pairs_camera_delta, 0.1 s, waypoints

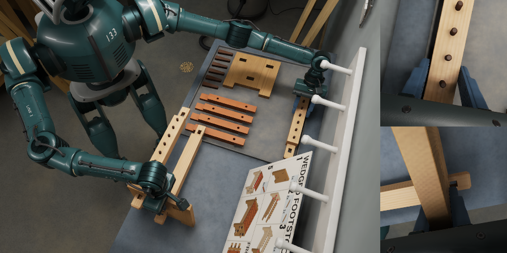R -77 231 923, 7 52 85, -37 80 -47, 18. L 425 -56 1171, -12 81 57, -93 -30 23, 42. Base. Camera 1863, -7 -51 -86

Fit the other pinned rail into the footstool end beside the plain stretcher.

R: position x=+0 y=+2 z=+3 rotation rx=+0.9 ry=-0.1 rz=-0.5 grip=-18 | L: position x=+0 y=+3 z=+3 rotation rx=-0.1 ry=+0.6 rz=+0.1 grip=-12 | base forward=+0 left=+0 turn_left=+0.0
